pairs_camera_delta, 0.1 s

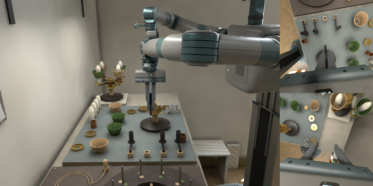R 68 -203 1468, 3 95 31, -5 -31 95, 70. L 48 63 1092, 2 96 28, -100 1 5, 9. Base. Camera 564, -3 -95 -31

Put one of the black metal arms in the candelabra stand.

R: position x=+0 y=+0 z=+0 | L: position x=+11 y=-51 z=+49 rotation rx=+0.6 ry=+0.1 rz=-0.2 grip=-9 | base forward=+0 left=+0 turn_left=+0.0
